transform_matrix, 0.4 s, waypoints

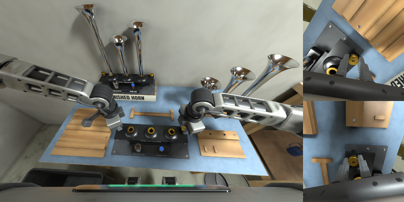R 308 -153 65, 0 0 -100, -98 -22 0, 24. L 324 157 67, 0 0 -100, 90 43 0, 25. Base. Head 0 52. Camera 115 0 516, 62 0 -78, 0 -100 0
right matrix: 0.219 -0.976 -0.002 0.308 -0.976 -0.219 0.000 -0.153 0.000 0.002 -1.000 0.065; gripper: 0.024
left matrix: -0.432 0.902 -0.001 0.324 0.902 0.432 0.000 0.157 0.001 -0.001 -1.000 0.067; gripper: 0.025
base: 0.000 0.000 0.000
head: 0.000 0.900

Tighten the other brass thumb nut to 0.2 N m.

right matrix: 0.217 -0.976 -0.002 0.308 -0.976 -0.217 0.000 -0.153 0.000 0.002 -1.000 0.066; gripper: 0.034
left matrix: -0.429 0.903 -0.001 0.324 0.903 0.429 0.000 0.156 0.001 -0.001 -1.000 0.065; gripper: 0.040
